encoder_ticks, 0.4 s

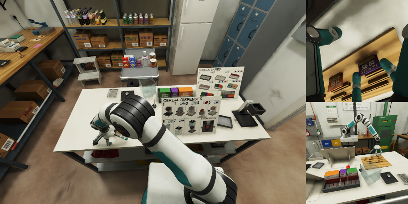R joints -61 50 91 -12 34 63, 379 521 38, 15 3 -99, 98 14 15, 89, tips 0 -52 147, 111 -36 131, 32 43 147, -32 42 147, -113 -37 129. Torso joints 771. Base. Camera 19 196 854, 65 4 -76, 7 -100 0
1352,2616,3078,1911,2438,2761,89,0,-52,147,111,-36,131,32,43,147,-32,42,147,-113,-37,129,771,0,0,2048

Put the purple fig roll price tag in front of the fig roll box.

1354,2590,3083,1917,2459,2751,86,0,-53,147,113,-37,129,30,41,147,-29,42,147,-113,-36,129,771,0,0,2048
